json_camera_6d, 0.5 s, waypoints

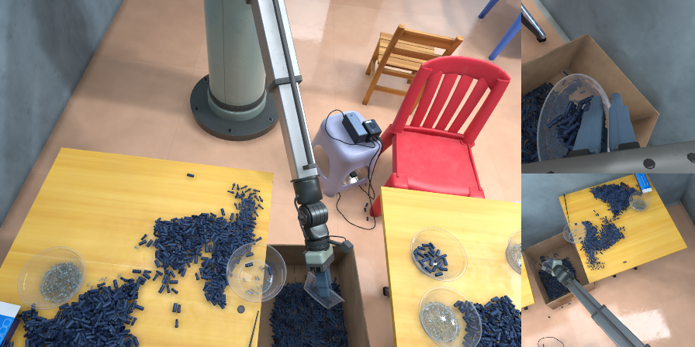R 181 327 975, 17 98 6, -47 13 -87, 10. Camera 1377, 7 -53 -84
{"arm": {"position": [0.181, 0.327, 0.975], "rotation": [0.863, -0.121, -0.490, -0.475, 0.132, -0.870], "gripper": 0.010}}

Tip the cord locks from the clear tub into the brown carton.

{"arm": {"position": [0.194, 0.321, 0.993], "rotation": [0.942, -0.278, -0.188, -0.219, -0.084, -0.972], "gripper": 0.008}}
